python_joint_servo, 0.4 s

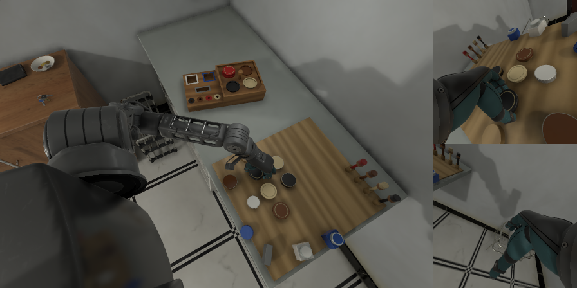R joints -54 54 47 131 58 -57 14, 367 -465 928, 0 0 -100, 100 0 0, 96, tips 15 -12 123, 21 106 124, 4 106 125, -13 107 122. L joints -14 44 -14 123 39 -55 -4, 399 224 788, 0 0 -100, -82 57 0, 55, tips 15 -9 125, 24 -78 126, 6 -79 126, -10 -40 66. Torso joints 358. Base. Head 72 64. Camera 179 59 1501, 14 42 -90, 95 -31 0
right.servo_j([-0.951, 0.948, 0.817, 2.279, 1.016, -0.999, 0.246])
right.gripper.move(0.096)
right.move_thumb(0.015, -0.012, 0.123)
right.move_index(0.021, 0.106, 0.124)
right.move_middle(0.004, 0.106, 0.125)
right.move_ring(-0.013, 0.107, 0.122)
left.servo_j([-0.238, 0.761, -0.253, 2.139, 0.677, -0.968, -0.070])
left.gripper.move(0.055)
left.move_thumb(0.015, -0.009, 0.125)
left.move_index(0.024, -0.078, 0.126)
left.move_middle(0.006, -0.079, 0.126)
left.move_ring(-0.010, -0.040, 0.066)
torso.move(0.358)
base.move(0.000, 0.000, 0.000)
head.move(1.255, 1.117)

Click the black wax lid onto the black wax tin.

left.servo_j([-0.238, 0.762, -0.252, 2.142, 0.678, -0.970, -0.069])
left.gripper.move(0.037)
left.move_thumb(0.017, -0.036, 0.121)
left.move_index(0.023, -0.067, 0.124)
left.move_middle(0.006, -0.068, 0.123)
left.move_ring(-0.010, -0.040, 0.062)
head.move(1.253, 1.117)
